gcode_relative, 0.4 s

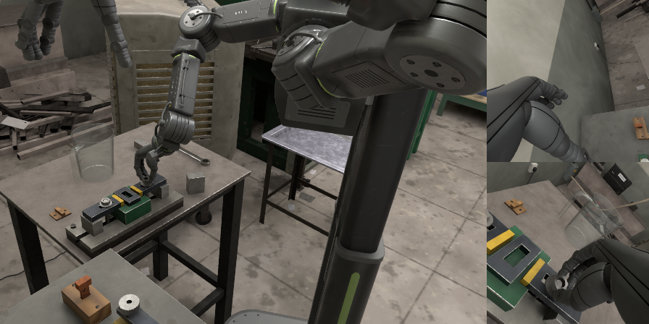R 447 -46 886, -1 2 -100, 90 -44 -2, 11, tips 13 27 105, 20 54 105, 5 48 104, -8 34 48, -18 34 44. L 333 424 1380, 0 0 -100, -100 0 0, 81, tips 13 10 103, 18 -89 104, 3 -90 105, -11 -90 102, -24 -88 86. Base. Camera 83 873 1548, 10 -85 -52, -98 -17 8

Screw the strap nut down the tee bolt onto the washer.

T1 G91 G1 X-0.2 Y-1.0 Z1.0 A-0.7 B-0.4 C-11.6 S0.0
T1 M100 (thumb) -0.4 -3.1 1.1
T1 M100 (index) 0.0 -1.0 -0.6
T1 M100 (middle) 0.5 1.0 0.5
T1 M100 (ring) -0.9 1.2 0.0
T1 M100 (little) -0.3 0.9 -1.0
T2 G91 G1 X0.2 Y0.0 Z-0.1
